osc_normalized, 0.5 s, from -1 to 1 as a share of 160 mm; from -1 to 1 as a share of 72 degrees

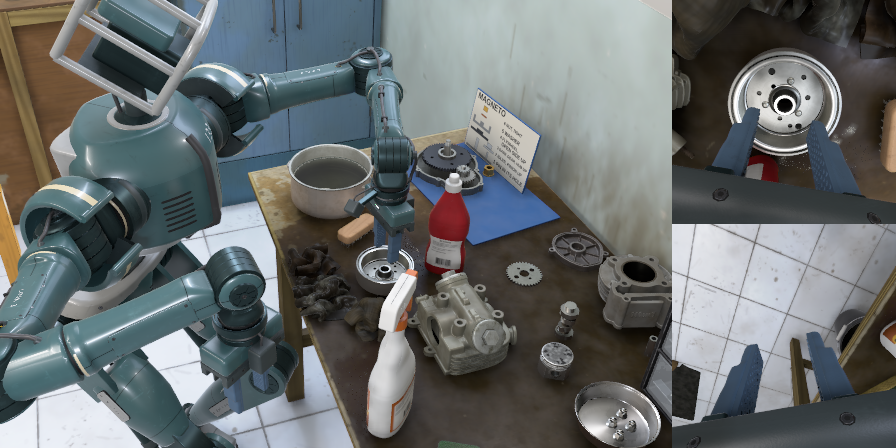R 388 -315 178, 1 0 -100, 25 97 0, 40. L 424 160 84, 0 0 -100, -74 67 0, 42. Base. Camera 762 -902 1001, -30 73 -61, 92 38 0

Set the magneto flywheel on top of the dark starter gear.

[0.000, 0.000, 0.000, 0.000, 0.000, 0.000, 0.28, -0.003, 0.009, -0.196, 0.000, 0.000, 0.000, 0.23, 0.000, 0.000, 0.000]
